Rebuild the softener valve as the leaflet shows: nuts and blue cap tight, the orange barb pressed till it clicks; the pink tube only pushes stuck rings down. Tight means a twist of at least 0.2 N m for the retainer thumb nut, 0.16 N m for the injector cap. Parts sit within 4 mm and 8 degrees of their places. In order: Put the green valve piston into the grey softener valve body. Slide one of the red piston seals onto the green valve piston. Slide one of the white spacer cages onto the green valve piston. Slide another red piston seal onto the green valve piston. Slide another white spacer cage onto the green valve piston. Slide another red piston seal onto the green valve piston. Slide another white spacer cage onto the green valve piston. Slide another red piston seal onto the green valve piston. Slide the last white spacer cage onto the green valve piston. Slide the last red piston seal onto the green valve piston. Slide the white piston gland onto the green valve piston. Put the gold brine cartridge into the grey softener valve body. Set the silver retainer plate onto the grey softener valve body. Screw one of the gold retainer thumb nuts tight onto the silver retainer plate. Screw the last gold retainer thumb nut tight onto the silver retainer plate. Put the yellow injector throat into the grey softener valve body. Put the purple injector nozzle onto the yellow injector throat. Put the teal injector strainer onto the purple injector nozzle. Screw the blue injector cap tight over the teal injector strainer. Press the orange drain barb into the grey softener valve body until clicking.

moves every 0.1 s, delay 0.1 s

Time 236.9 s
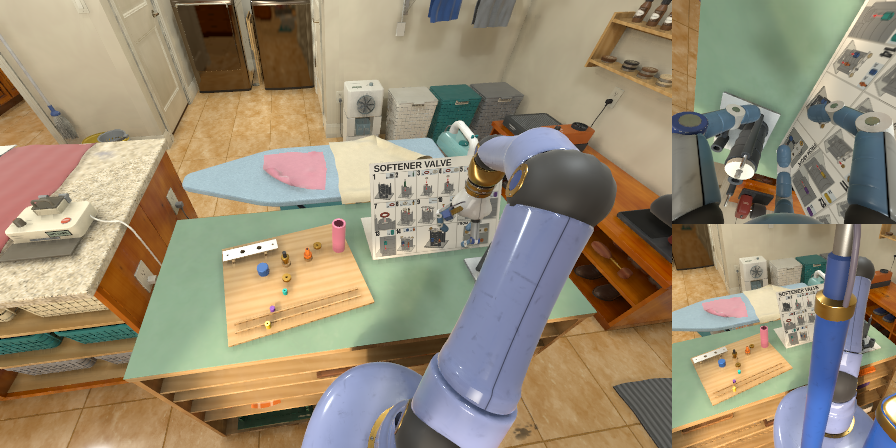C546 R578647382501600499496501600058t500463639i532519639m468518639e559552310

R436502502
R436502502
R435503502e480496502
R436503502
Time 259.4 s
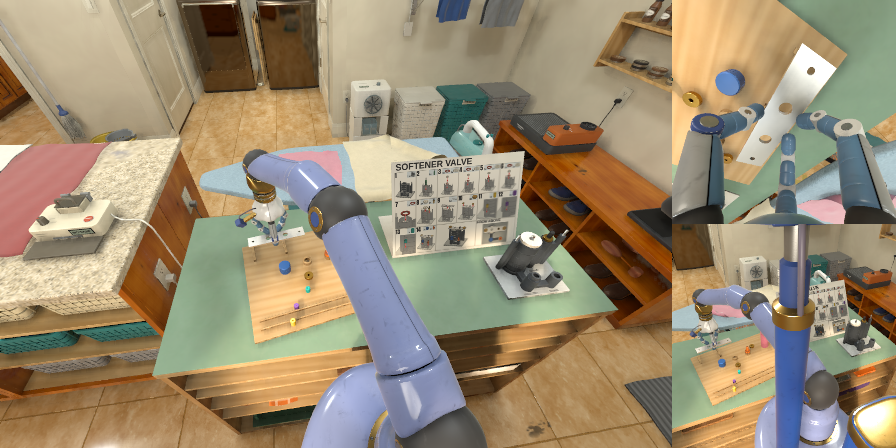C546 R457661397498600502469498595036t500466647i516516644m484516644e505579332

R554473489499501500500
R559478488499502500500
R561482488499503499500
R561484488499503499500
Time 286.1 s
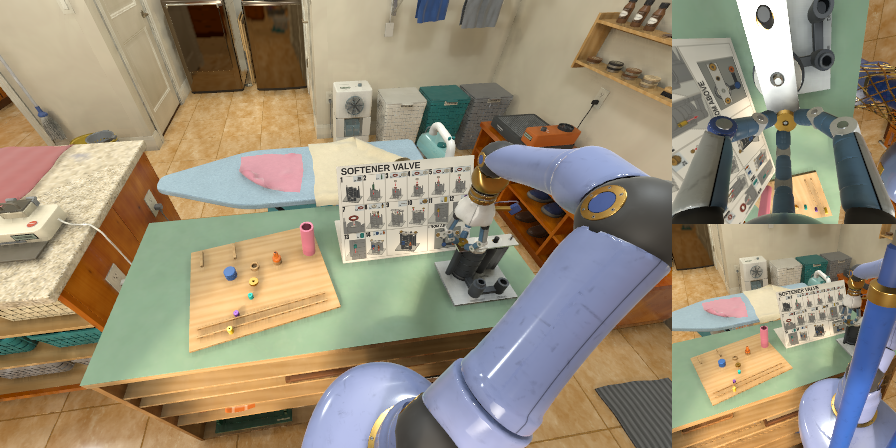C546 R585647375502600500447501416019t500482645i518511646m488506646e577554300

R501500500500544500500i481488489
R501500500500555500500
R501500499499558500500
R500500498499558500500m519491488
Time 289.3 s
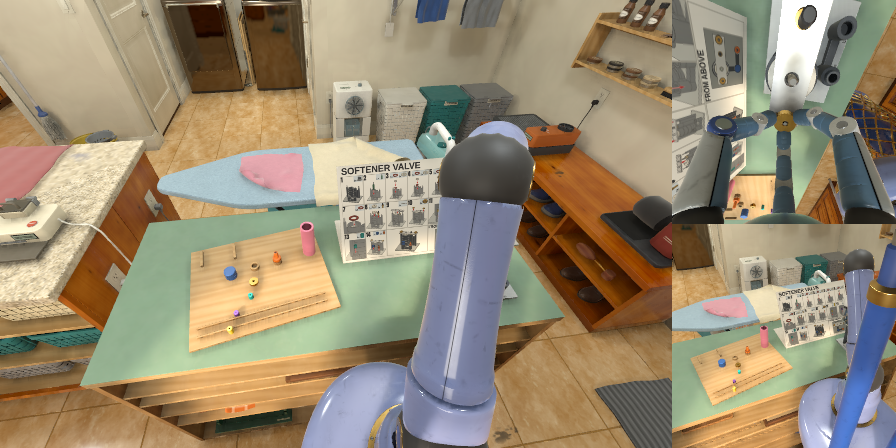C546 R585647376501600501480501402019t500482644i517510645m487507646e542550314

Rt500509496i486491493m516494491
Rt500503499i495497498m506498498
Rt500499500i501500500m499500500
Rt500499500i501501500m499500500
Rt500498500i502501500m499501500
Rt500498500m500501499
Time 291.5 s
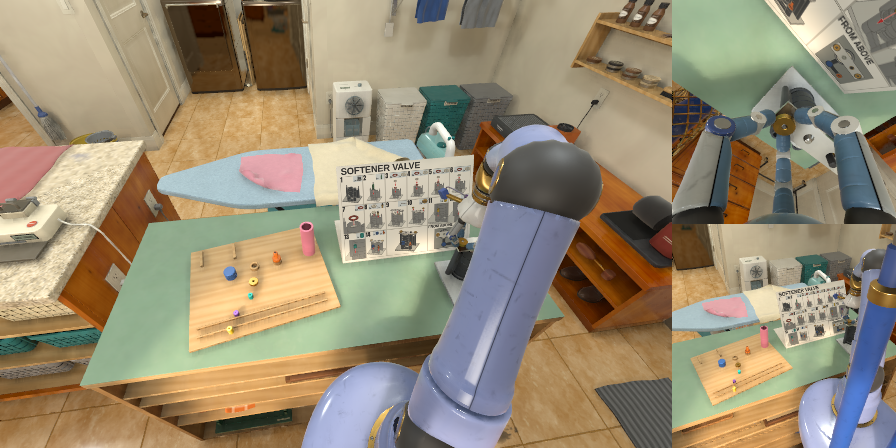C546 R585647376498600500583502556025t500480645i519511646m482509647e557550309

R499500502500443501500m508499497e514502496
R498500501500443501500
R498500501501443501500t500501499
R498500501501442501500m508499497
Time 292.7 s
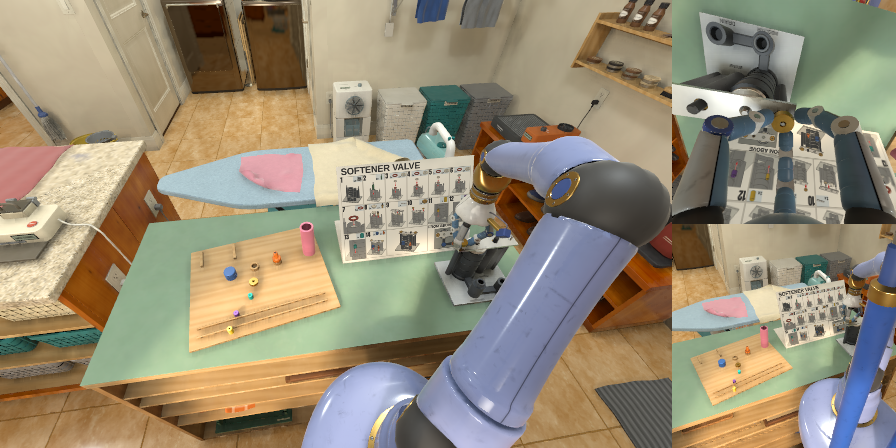C546 R585647376500600498400499498023t500479645i519511646m487509645e572553303

R499500500501443501500t500505498
R499499500501442501500m501499499
R500499500501446501500m501500500
R500500500501467500500t500503499i499499499
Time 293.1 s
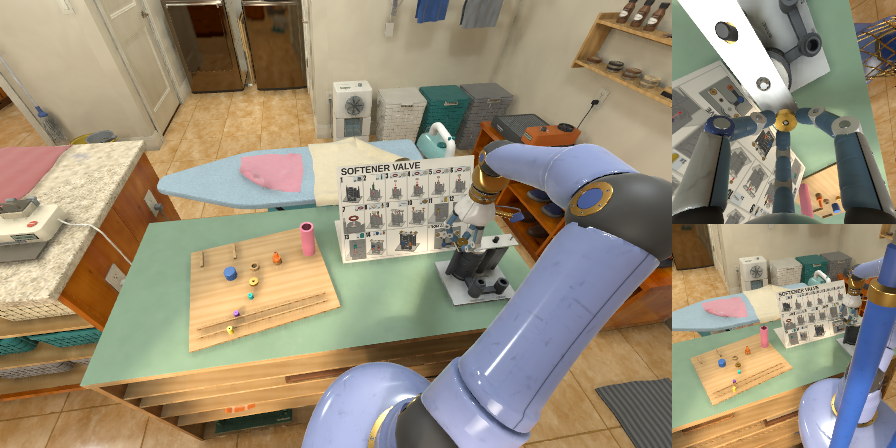C546 R585647376500600499435499424022t500482644i520513646m487506645e578556301

R500500500501488500500i498498499m501501500
Rt500501500m501501500
Ri497497499
Rt500501500i497497498m500502500
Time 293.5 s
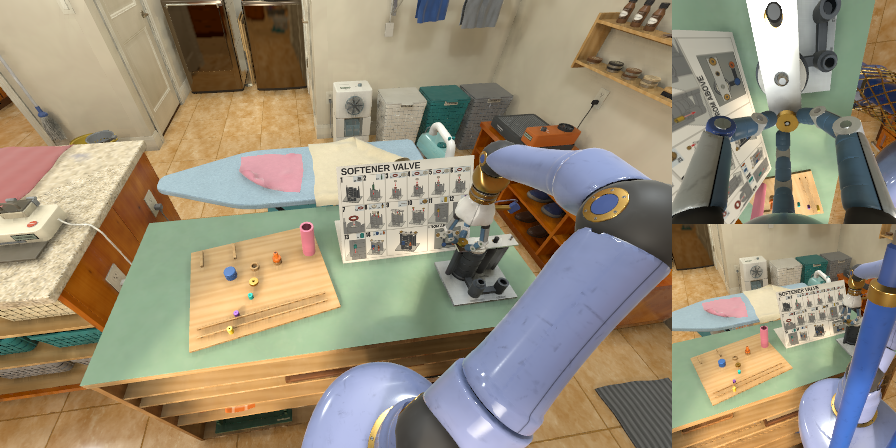C546 R585647376500600500452500412023t500482644i520513646m486507645e578556300

R501500498t500500501i497496498
R502499497t500499500m500502500
hold
R501500499i498498499
hold
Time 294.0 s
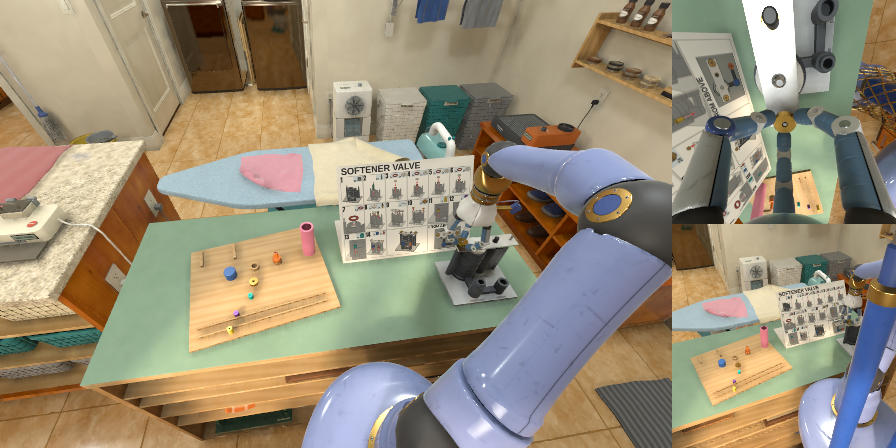C546 R586647375500600500452500413024t500480644i518510645m484509646e579555300

Rm501500500
Rt500498501i499499500m502499499
Rt500504499i492496497m510494495
Rt500511496i484492493m517490490
Rt500513494i482490490m519489488
R500499500500504500500
R500499500500524500500t500506497i490495495m512493493
R500500500500545499500m512493494
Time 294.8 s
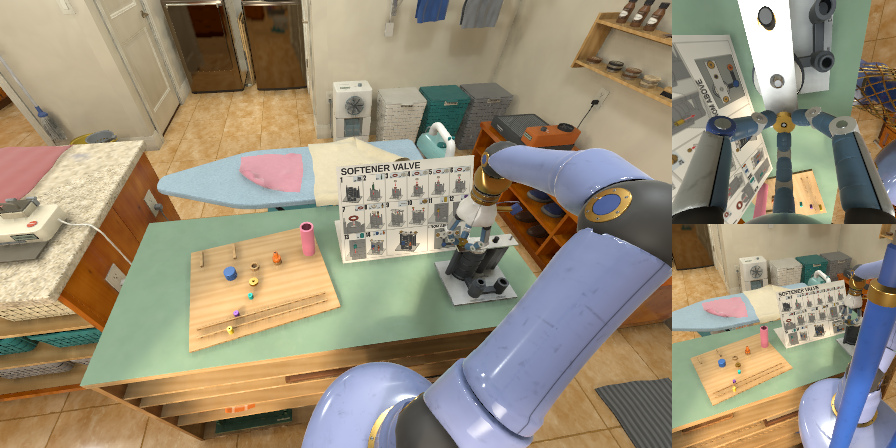C546 R586647375500600500446500416020t500482644i517509644m486508645e578555300

R501500499500554499500t500507497i488494494m513492493
R501500499500557500500t500510496i486493493m515491492
R501500499500558500500t500512495i484493492m517490490
R501500499499558500500t500512494i484492491m518490489e490497504
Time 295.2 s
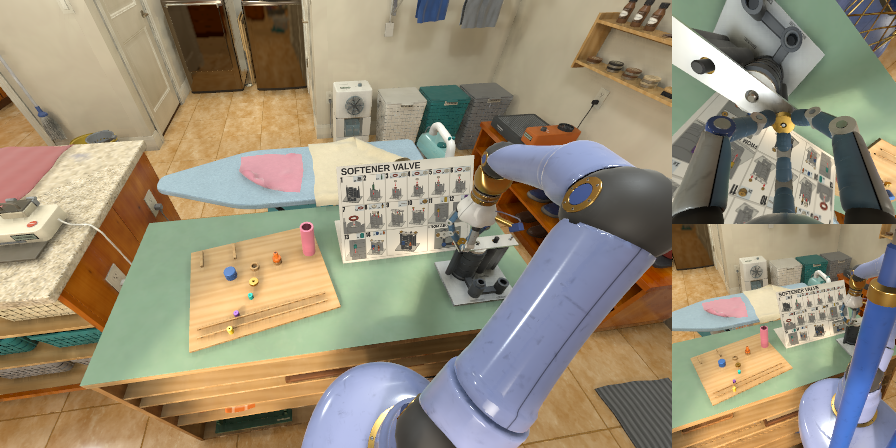C546 R586647375500600501400500492020t500481645i516509644m485508645e571552302

R500500499499557500500m519490489
R500500499499557500500
R500500498500558500500
R500500498500557500500
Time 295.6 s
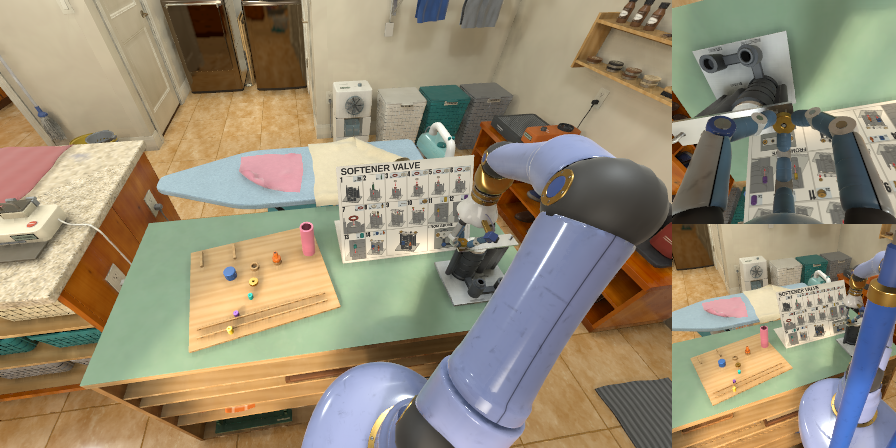C546 R586647375500600500421499562020t500482644i516509644m486508645e568551303

R500500498499557500500
R499500499499557500500
R499500499499558499500
R499500498499557499500
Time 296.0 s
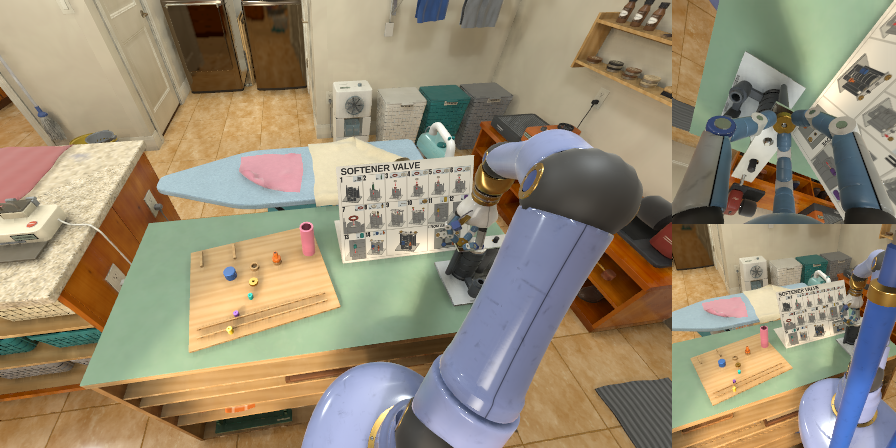C546 R586647375500600501495499600020t500482644i516509644m486509645e562550305

R499500499500557500500
R499500499500557500500e492499503
R499500499500557500500
R499500499500557500500
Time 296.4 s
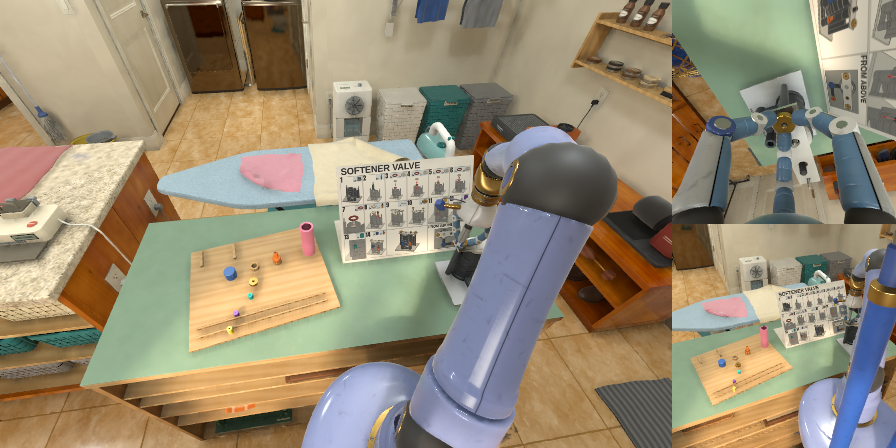C546 R586647375500600501572500569020t500482644i516509644m486509645e557549307

R499500499500558500500
R500500500499558500500
R500500500499557499500
R500500500500557499500
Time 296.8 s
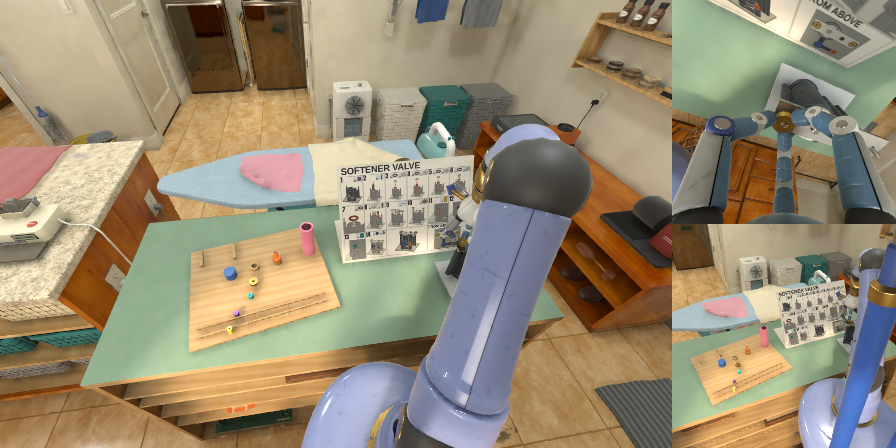C546 R586647375500600500598500480020t500481644i517508644m486508645e551550310

R500500500500557499500
R501500500500558499500
R501500500500558499500e492502504
R501500500500557499500
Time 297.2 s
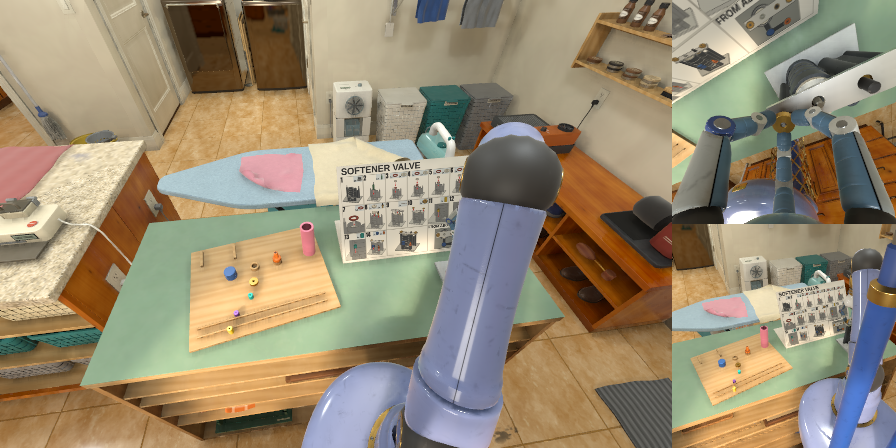C546 R586647375500600500549500413020t500481644i517508644m486508645e547550312

R502500500500557500500
R502500500500554499500
R502500500500534499500
R502500499
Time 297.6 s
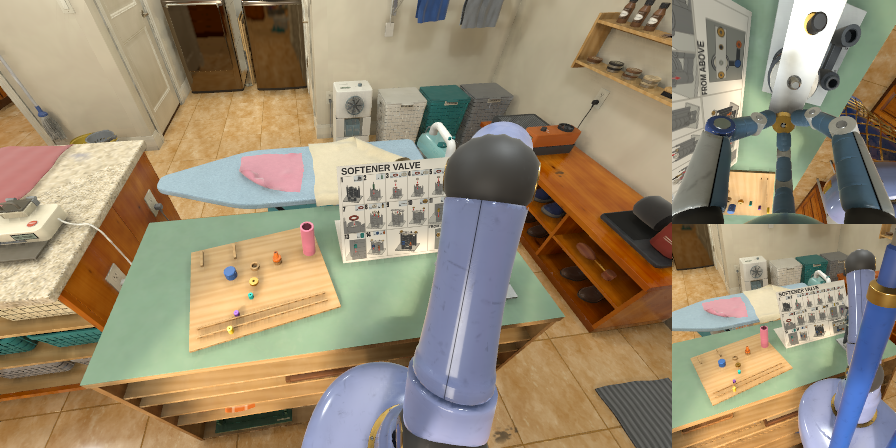C546 R585647375500600500483500401020t500481644i516508644m486508645e544551314

R502500499500502500500
hold
hold
Rt500509496i488495494m514492492
Rt500503499i496498498m505497498
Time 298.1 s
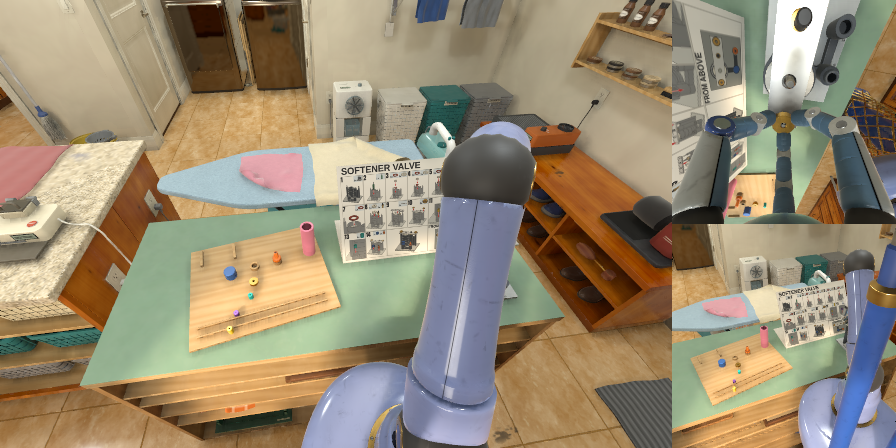C546 R585647375500600500478500402020t500481644i516508644m486508645e543551314

R502500499500495500500t500499500i501500500m499500500
R502500499500476500500t500499500i501500500m499501500
R501500500499454500500i501500500
R500500500499444500500
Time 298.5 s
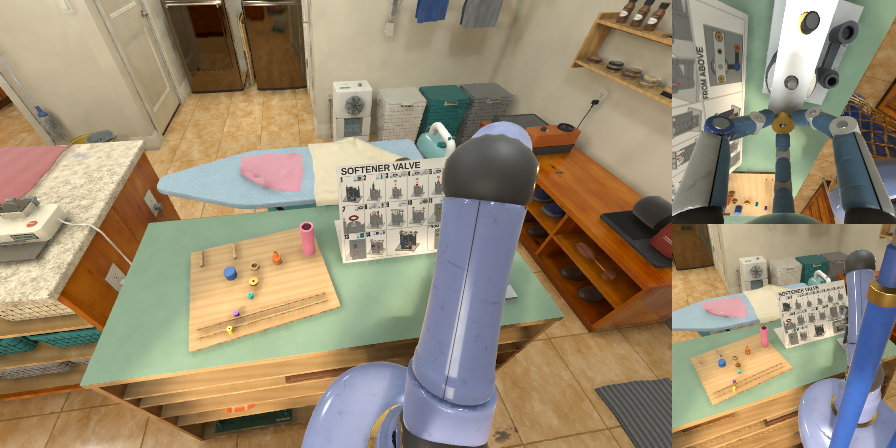C546 R586647375500600500492500400023t500479645i517509644m483508646e544551314

R499500500500443501500m503500499
R499500500500442501500
R499500500500442501500
R499500501500442501500
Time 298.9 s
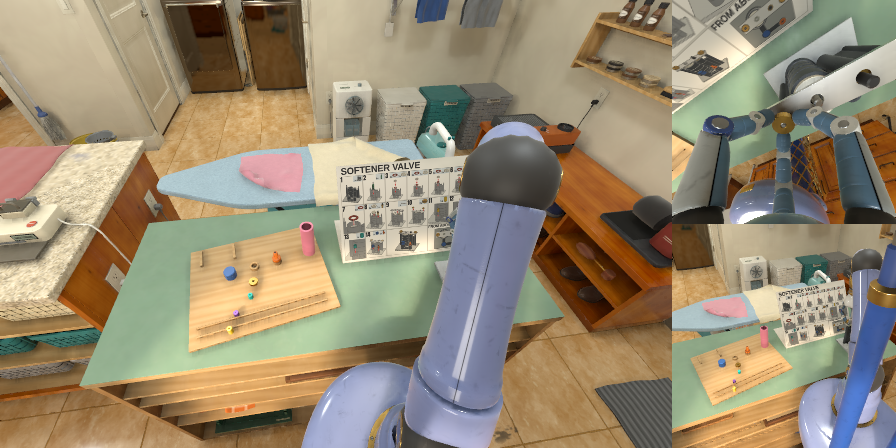C546 R585647375500600500569499428024t500479645i518510644m483509646e548550312

R499499501500443501500m502499499
R499499501500443501500
R499500501500443501500t500501500
R499500501500443501500i499498499
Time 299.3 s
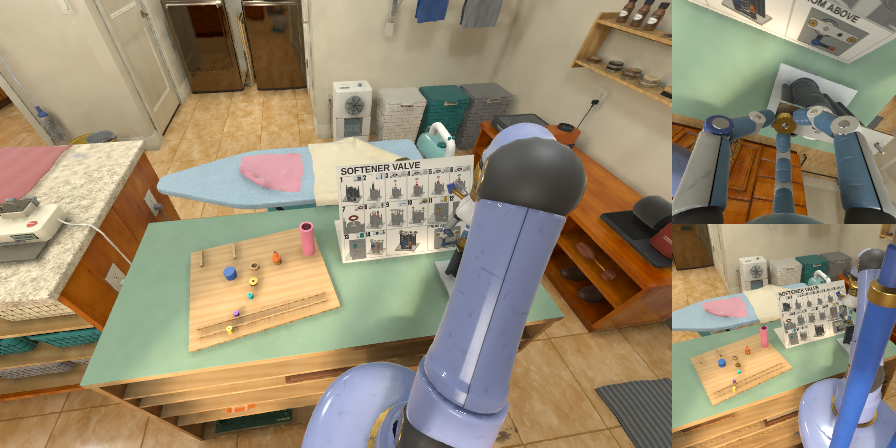C546 R585647375500600500600500505024t500479645i518510645m483509646e552549310

R500500501501443501500m505501499e514499493
R500500501501443501500i498498499
R499500501500443501500i499500500m507501499
R498500500500443501500m506500498
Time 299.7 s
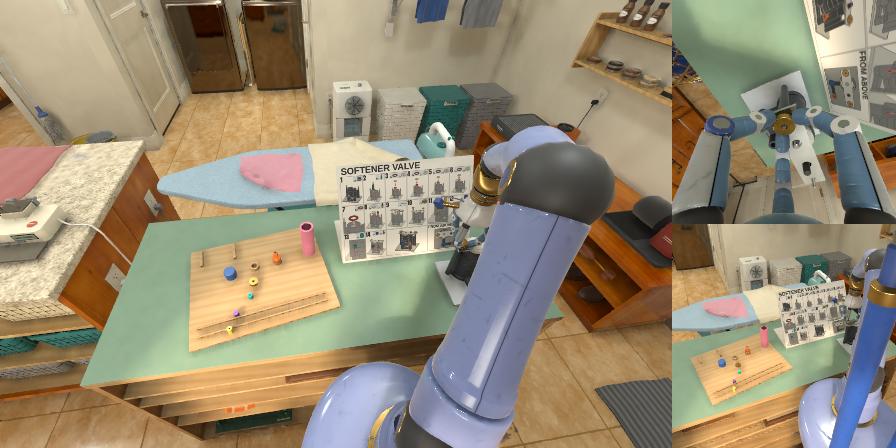C546 R585647376500600500561499579024t500480645i518509644m482509646e557549307

R499500501500443501500
R499500501500443500500m507500497
R498500501500443500500t500501499m507500497
R498500500500443501500m507499497
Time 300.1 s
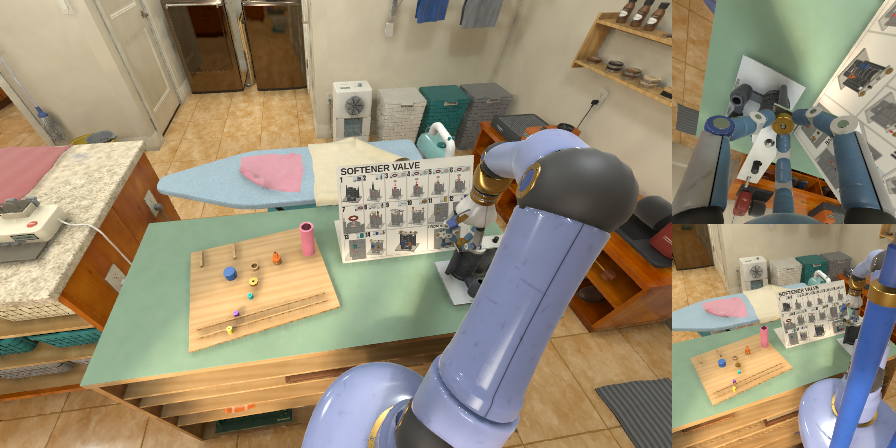C546 R585647376500600500481500598024t500479645i517509644m483509646e562550306

R500500500500443501500t500503499m506498498
R500500500500443501500e515504495
R499500500500443500500t500504499m505497498
R499500500500442500500m504497498
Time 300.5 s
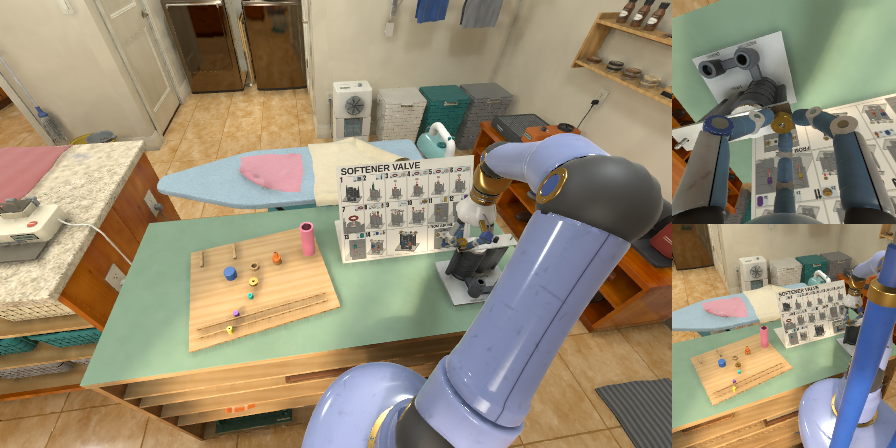C546 R585647376500600500409500541023t500479645i517509644m486510645e569552303

R499500500500443501500t500505498
R499500500500443501500m503497499
R499500500500443500500
R499499500500442500500t500505498m502497499
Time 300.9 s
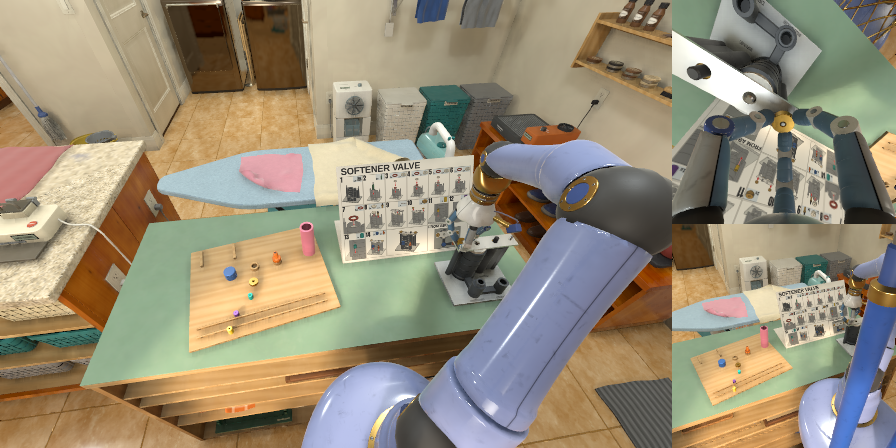C546 R585647376500600499409500458022t500479645i518510645m486509645e574554301

R499499500500446501500m501497499e516508495
R500500500500467501500t500505498i498498499
R501500500501488500500t500505498
Ri498496498m501499499
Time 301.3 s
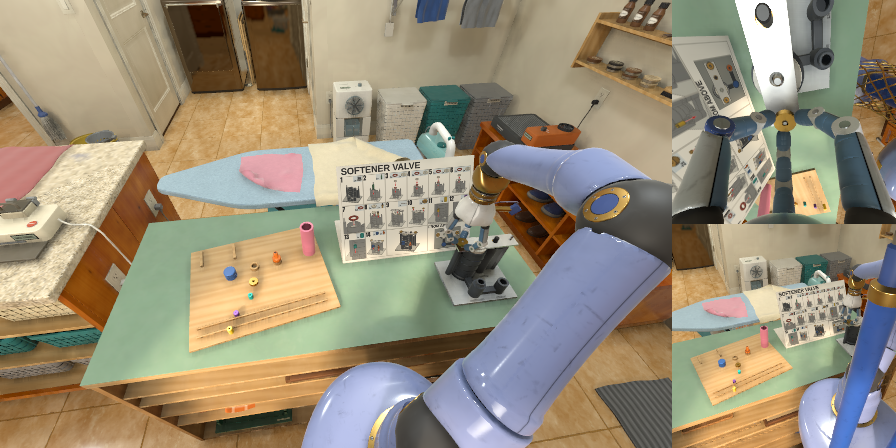C546 R585647375500600499449499414022t500481644i518512645m486507645e578556300

Ri497495498
Rt500500501i500498500m501500500
Rt500502500i495496499m506497498
Rt500507498i489493496m512494495
Rt500509496i488492494m512493493
R500500500500504500500t500509496i488491494m512493494
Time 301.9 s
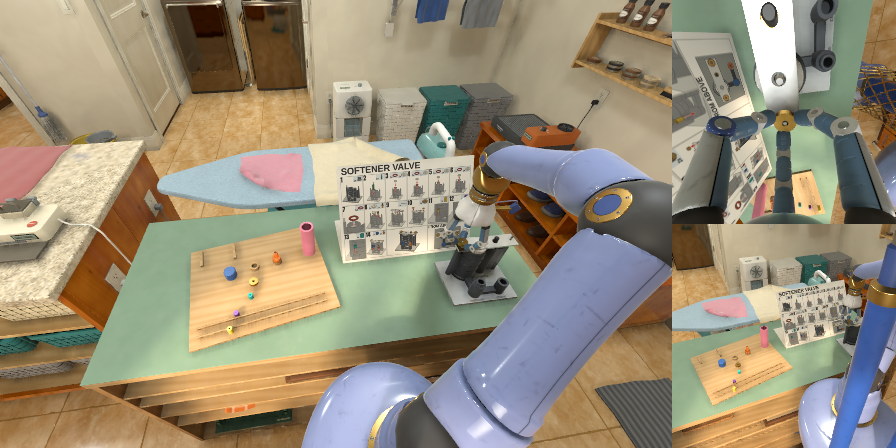C546 R585647375500600500451500413020t500481645i517512645m487507645e579556300

R500500500500524500500m512494494
R500500500500545500500
R500500500499555500500t500510495i486491493m512493493
R501500499499557500500t500512495i484491492m514492492
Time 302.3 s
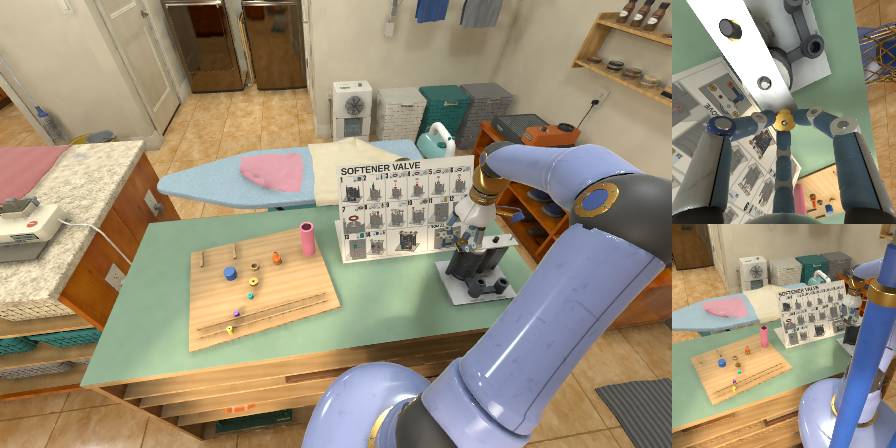C546 R585647376500600500412500453020t500481645i517510645m488506645e574554301

R500500499500556500500t500514494i483490491m515492491
R500500498500558500500t500515493i482490490m517492490
R499501498499558500500i483490491
R499501498499557500500i484489491
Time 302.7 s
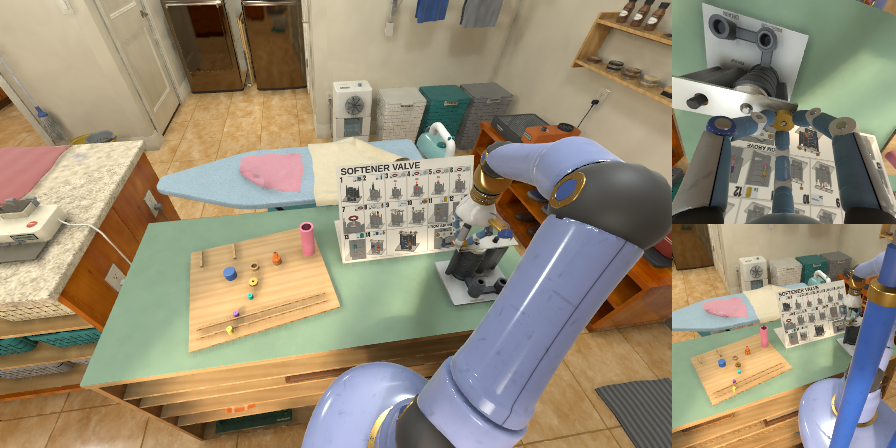C546 R585647376500600500406499535019t500481645i516511645m487505645e568551303

R498501497499557500500e490497503
R498501497499558500500
R497501498500557500500
R496501498500556500500
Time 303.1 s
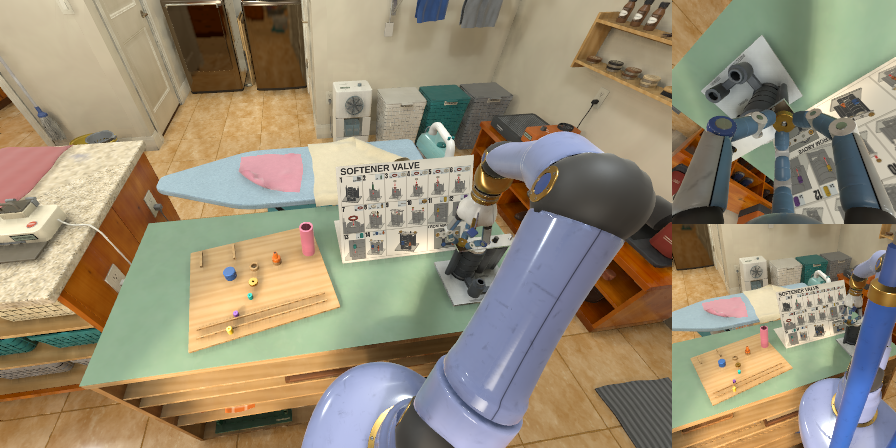C546 R586647376500600501465499594019t500481645i515511645m486505645e563550305

R496501498500557500500i486488491m519492489
R496501499499557500500
R496501500499557501500
R496501500500557500500i487486491m520492489
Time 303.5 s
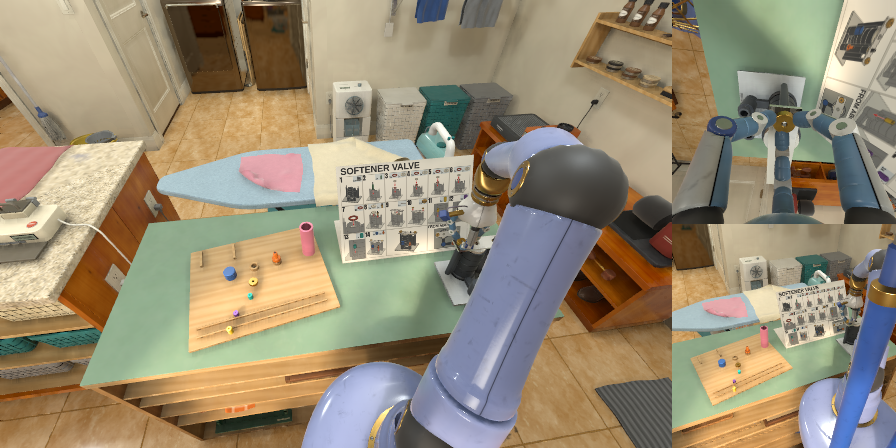C546 R586647375500600500547500588019t500482645i515511645m486505645e558550307

R496501500500557500500
R496501501500557500500
R496501502500557500500e491500504
R496501502500557499500
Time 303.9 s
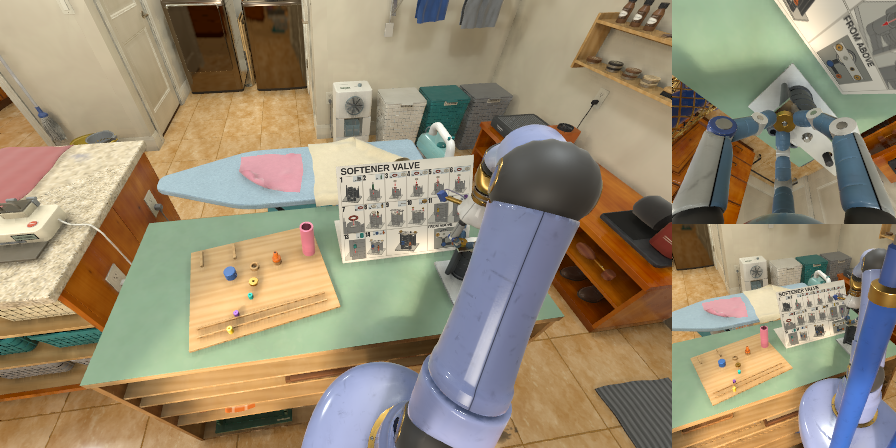C546 R586647375500600500597500523019t500482645i516511645m486506645e554549309

R497501502500558499500
R497501503500557500500
R498501503500557500500
R499501503500557499500
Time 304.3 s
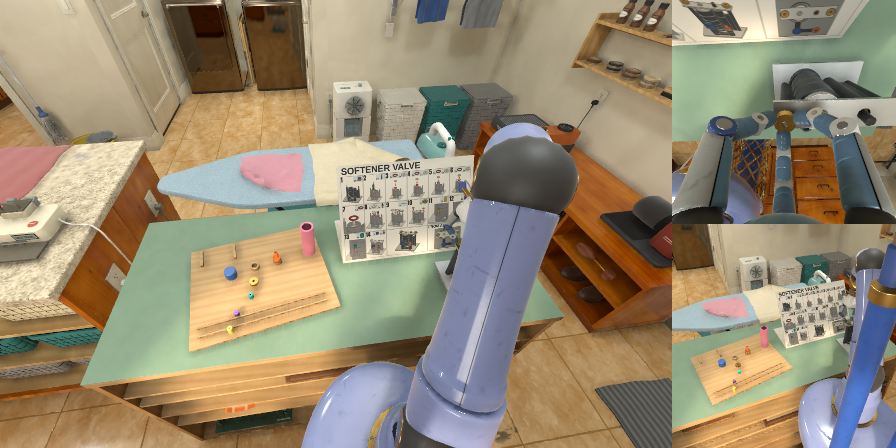C546 R585647375500600500587500451019t500482645i517511645m487507645e550549311

R500501503500558499500
R500501502501558499500
R501501502500557499500
R502501501500553499500e492504506
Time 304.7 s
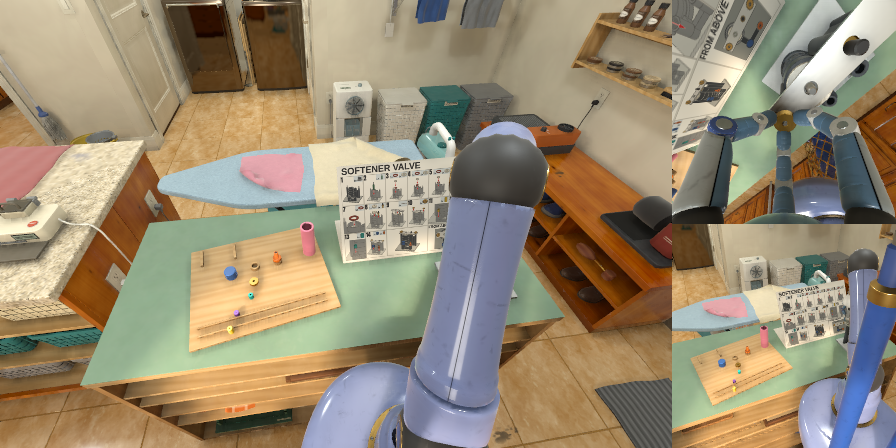C546 R585647375500600500509500400019t500482645i517510645m488507645e544551314

R502501501500534500500i483487490m517490489
hold
hold
hold
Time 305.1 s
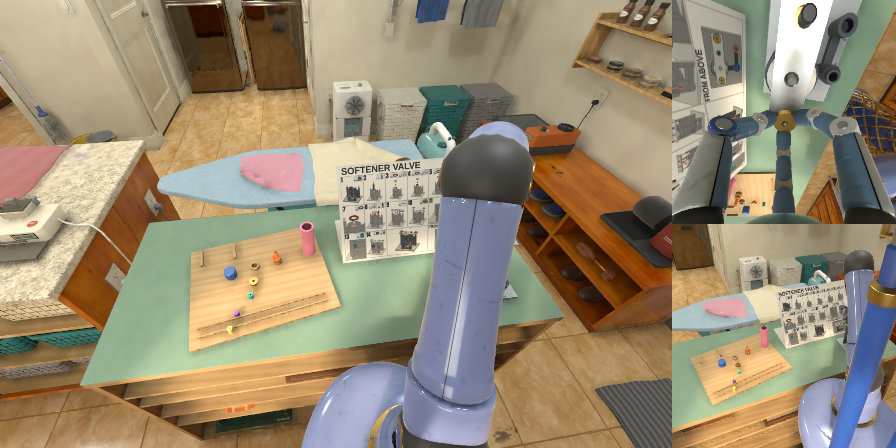C546 R585647376500600500479500402019t500482645i517511645m487507645e543551315

Rt500507497i491493496m509495496
Rt500501500i499500500m501500500
Rt500499500i501500500m499500500
Rt500498500i502500500m499501500
Ri502500499m499501499
Ri502500500
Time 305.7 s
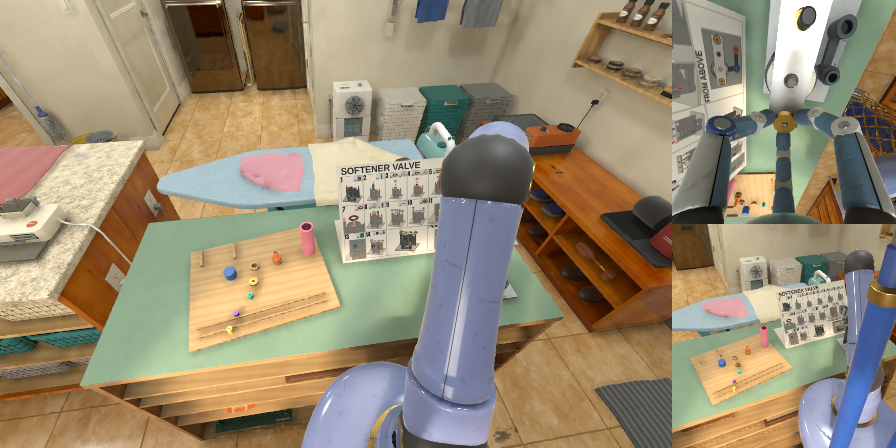C546 R585647376500600500479500402024t500479645i519511645m484508646e543551315

Rt500499500i501500500m501500499
Ri499500500
R500500500500487500500
R500500500500465500500t500501500m502500499
R500500500500449500500
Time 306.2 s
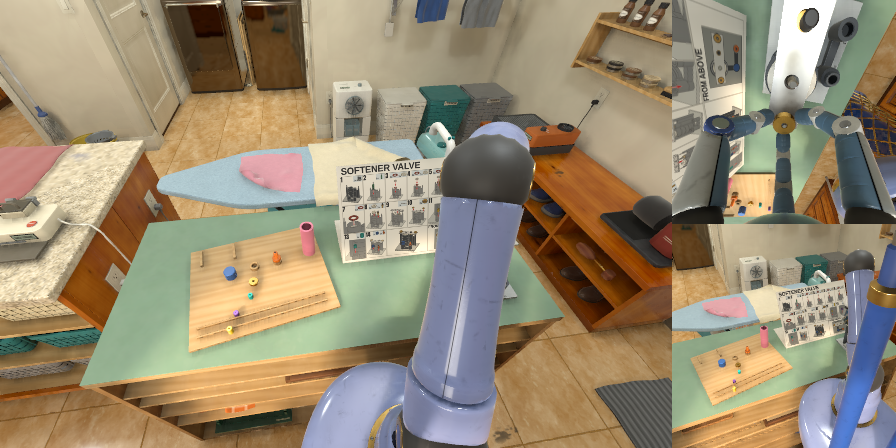C546 R585647376500600500487500401026t500479645i519512645m483508645e543551315

R500500500500443500500m503499499
R500499500500443500500
R500499500500442501500
R500500500500443501500
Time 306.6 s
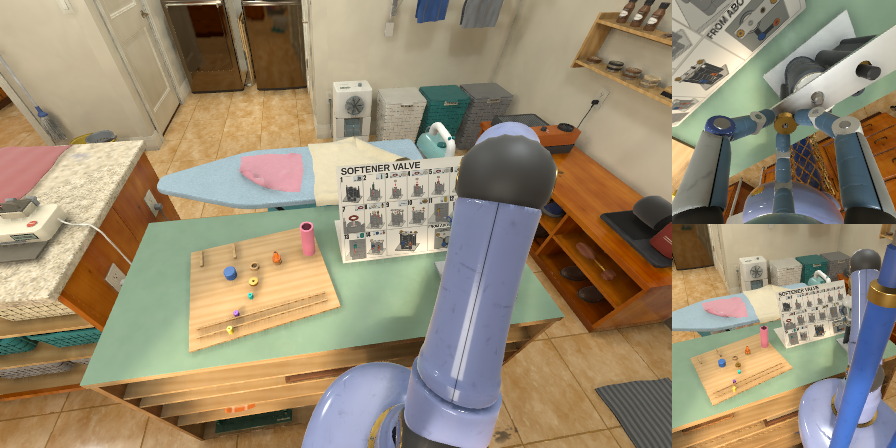C546 R585647376501600500562499421025t500480645i519512645m484508645e547550312

R500500501500443501500i500499500m503500499
R500499501500442500500m504501499
R500499501500443501500
R500499501500443501500m506501499
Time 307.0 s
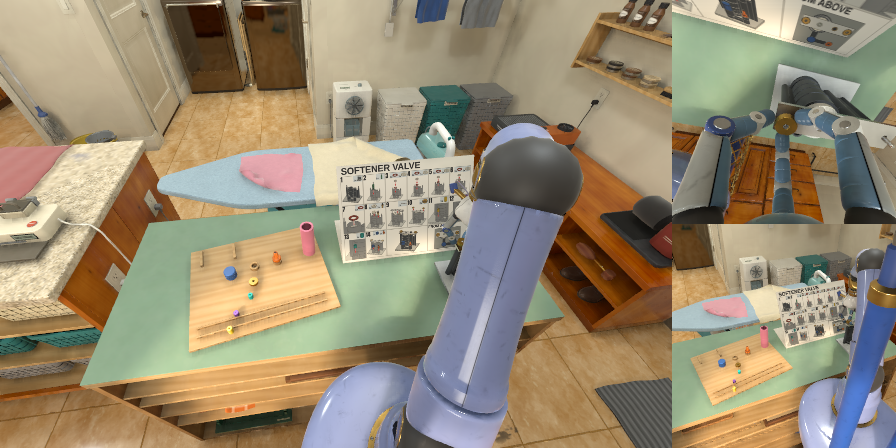C546 R585647375501600500600499496025t500480645i519512645m482507645e551549310

R501500502500442501500m506501498e515500494
R500500502500443501500m507501498
R499500501500443501500m508501498
R498500501500442501500m508501498
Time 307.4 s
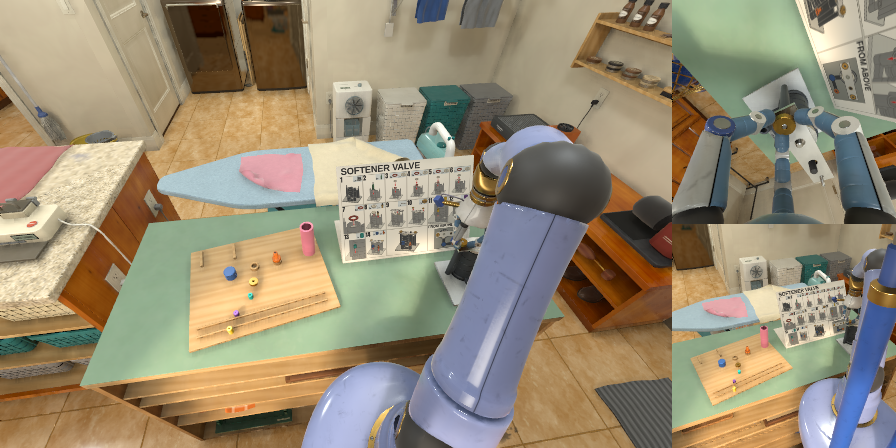C546 R585647376500600500562499579025t500480645i519511645m482508646e558549307

R499500501500442501500m508501497
R499500501500443501500m509500497
R498500501500442501500
R498500500500443501500m508499497
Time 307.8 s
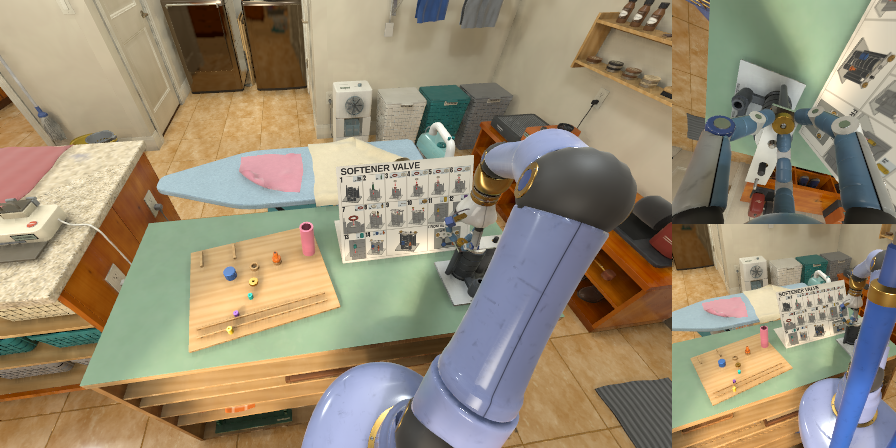C546 R585647376500600500480500598025t500479645i519511645m484509646e563550305

R498500500500443500500t500501499
R498500500500443500500m507498497
R498500500500443501500m505497497
R499500499500443501500t500503498e516505494
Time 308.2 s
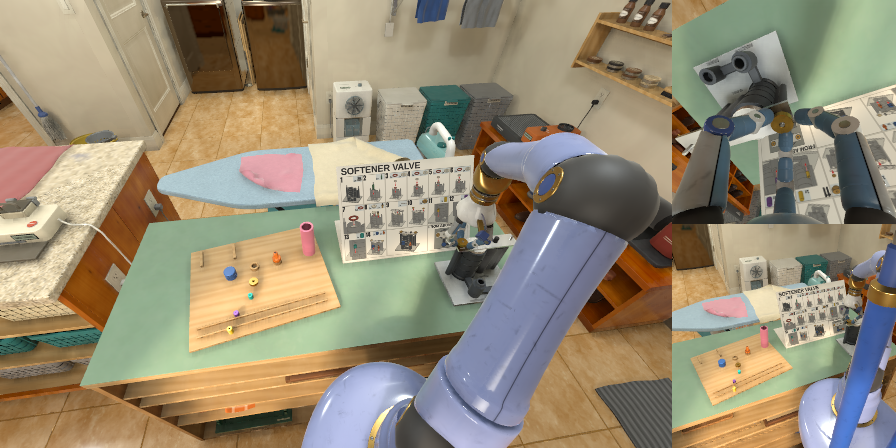C546 R585647376500600500413500550024t500478645i519511645m487510645e568551304

R499500499500443500500m504497498
R499500500500443500500m503497498
R499500500500443500500t500503499
R500499500500444500500t500504499m502497499
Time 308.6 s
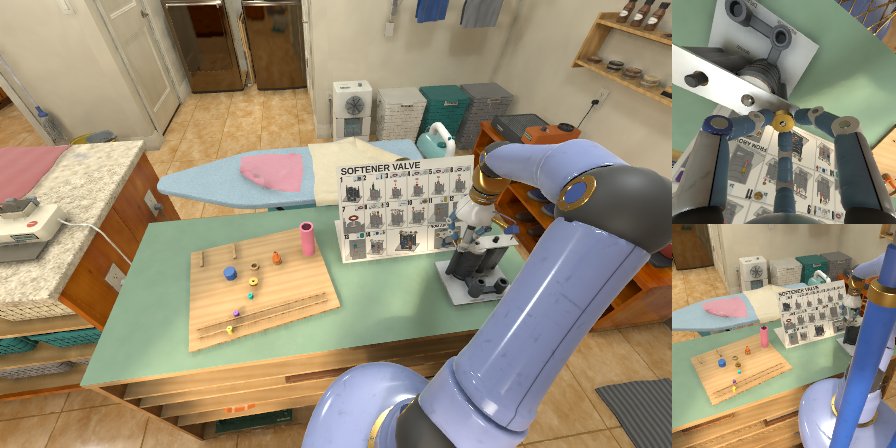C546 R585647376500600500406500467023t500478645i519511645m487509644e574554302

R500499499500443500500m502498499
R500500499500456501500m501498500
R500500500500478501500
R500500500500494500500m501500500
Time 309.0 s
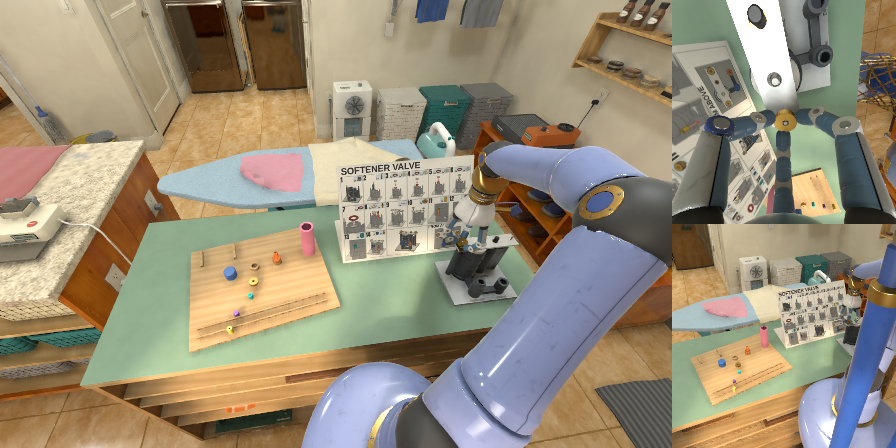C546 R585647376500600499447500415022t500481644i519512646m486506644e578555300

Rt500501500i499498499
Rm501501499
Ri498497499
Rm501502499
R502499499501500500500t500501500m501502500
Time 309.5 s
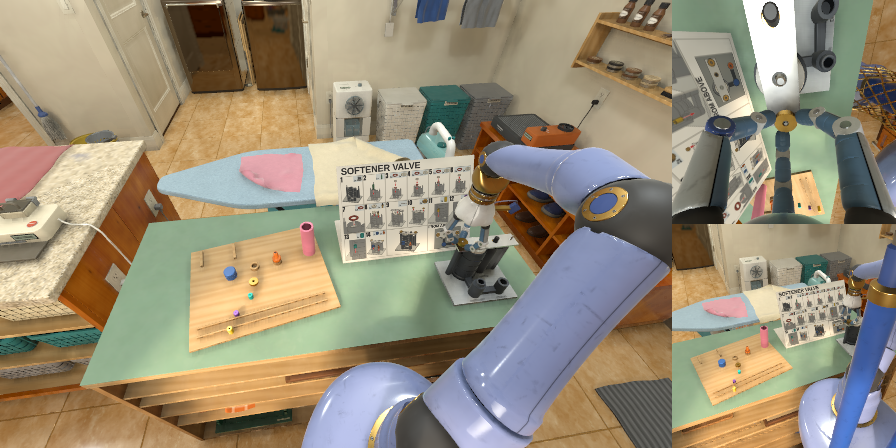C546 R585647376500600499451500413022t500481644i519512645m486507644e578556300

R503499499t500500501
Ri498497499
R501500499m502501500
Rt500500499
hold
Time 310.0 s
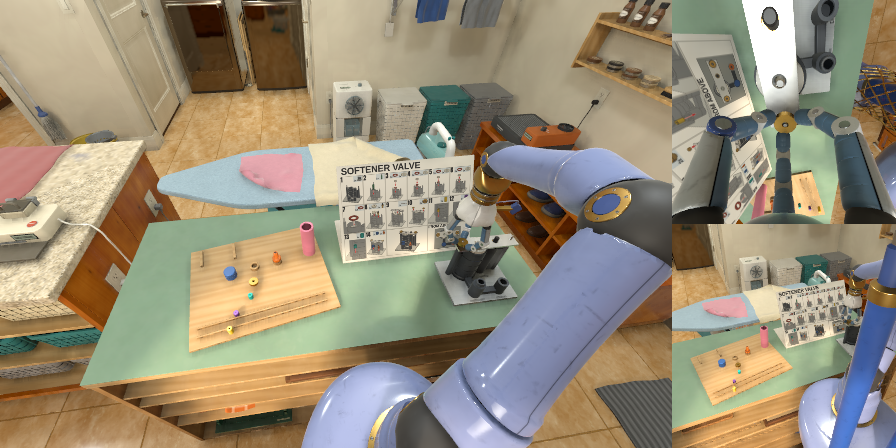C546 R586647375500600500451500413024t500480646i518511645m484508645e578555300

Rt500501500i498497500
Rt500509497i489493495m512494494
Rt500517493i480488489m521488488
Rt500519491i477487486m524486485
R501499500500504501500i478487486m523487485
R501499499500523501500
R501500499500544500500i479486486
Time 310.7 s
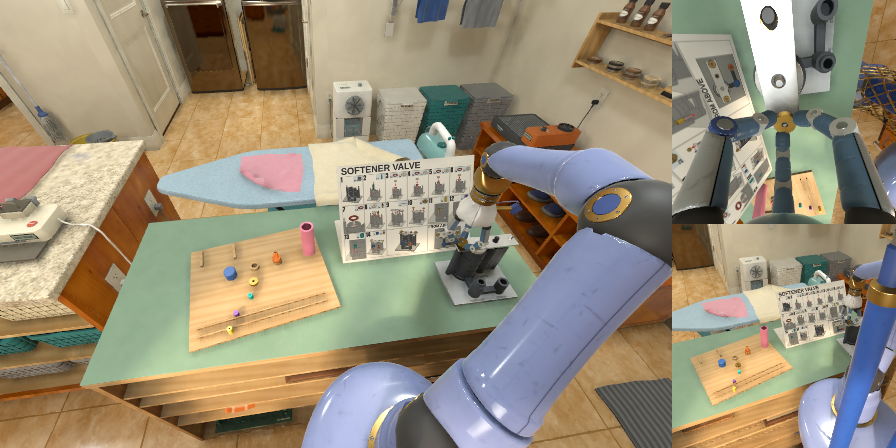C546 R586647375500600500449500414019t500483645i516511645m485507645e578555299

R501500499499555499500m522489486
R501500499499558500500e488495504
R500500499500557500500
R500500498500556499500
